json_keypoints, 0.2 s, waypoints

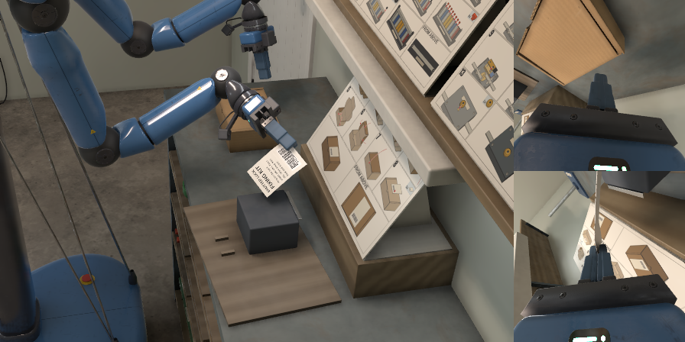R 568 -338 196, 47 -84 -27, 34 45 -83, 4. L 621 99 129, 15 -34 -93, 77 63 -11, 0. Base. Camera 160 -1668 1124, 20 79 -59, 97 -22 3
{"right": {"points": [511.6, -236.7, 228.0, 564.0, -343.1, 206.0, 572.1, -332.3, 186.3]}, "left": {"points": [603.2, 139.3, 240.3, 628.4, 105.2, 127.6, 613.1, 92.5, 129.8]}, "base": [0.0, 0.0, 0.000]}

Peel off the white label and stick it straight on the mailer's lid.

{"right": {"points": [502.1, -232.4, 249.3, 569.1, -323.8, 208.6, 572.9, -311.9, 193.0]}, "left": {"points": [603.7, 139.3, 239.9, 628.9, 105.3, 127.2, 613.6, 92.6, 129.4]}, "base": [0.2, 0.0, 0.000]}
